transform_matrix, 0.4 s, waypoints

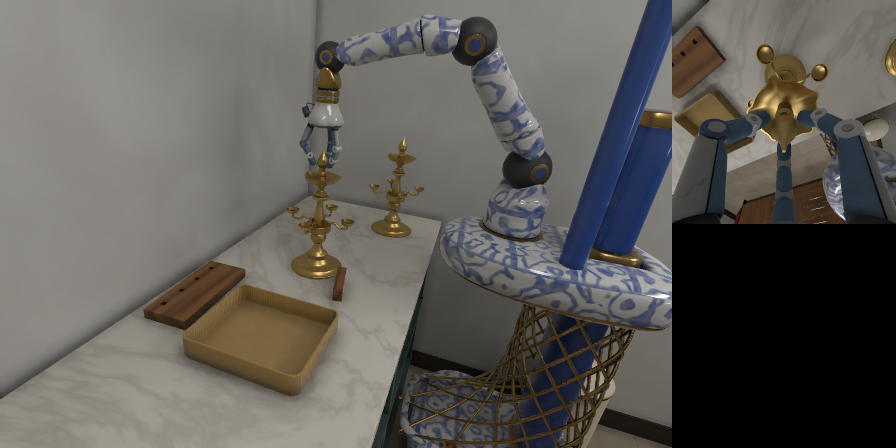R 563 122 322, 0 1 -100, -87 -50 -1, 37, tips 0 -26 146, 23 13 147, -23 13 146. Base. Camera 203 1038 555, 30 -87 -39, -93 -35 7
matrix: 0.495 -0.869 0.004 0.563 -0.869 -0.495 0.014 0.122 -0.010 -0.010 -1.000 0.322; gripper: 0.037; thumb: 0.000 -0.026 0.146; index: 0.023 0.013 0.147; middle: -0.023 0.013 0.146
base: 0.000 0.000 0.000

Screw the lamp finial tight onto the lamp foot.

matrix: 0.659 -0.752 0.001 0.563 -0.752 -0.659 0.014 0.122 -0.010 -0.010 -1.000 0.322; gripper: 0.040; thumb: 0.000 -0.028 0.147; index: 0.025 0.014 0.146; middle: -0.024 0.014 0.146
